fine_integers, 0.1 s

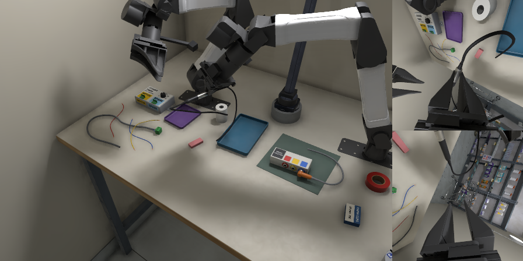R 284 -299 240, 81 38 -45, 22 53 82, 27. L 215 -174 182, 26 -59 -76, 33 80 -50, 13. Camera 899 257 740, -61 -44 -66, -53 84 -7
28353,-29907,23958,7917,20498,9709,2749,21461,-17430,18189,3468,26294,-8297,1274

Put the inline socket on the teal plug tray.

28574,-30543,23994,7808,20510,9723,2749,19652,-16487,18171,2753,26455,-6955,254
